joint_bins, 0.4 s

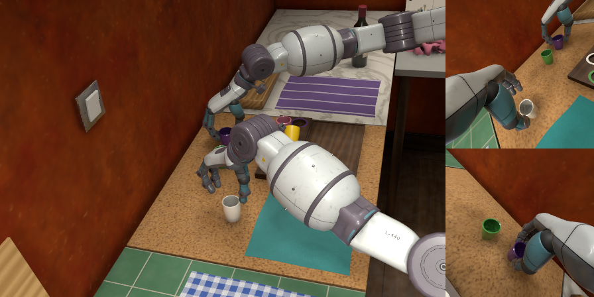R joints 83 36 -60 69 -127 55 -163, 940 -254 51, 0 1 -100, 98 21 0, 39, tips 21 27 153, 33 86 154, 9 86 154. L joints 75 25 -47 83 44 -69 11, 873 71 94, 1 -1 -100, -88 47 -1, 70, tips 22 -12 153, 34 -103 154, 9 -103 154. Torso joints 472. Camera 625 1017 916, 21 -79 -58, -98 -18 -10

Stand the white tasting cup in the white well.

135 132 129 137 131 139 131 49 128 130 127 128 125 128 127 125 128 128 128 128 128 128 128 128 151 128 128 128 128 128 128 128 128 128 128
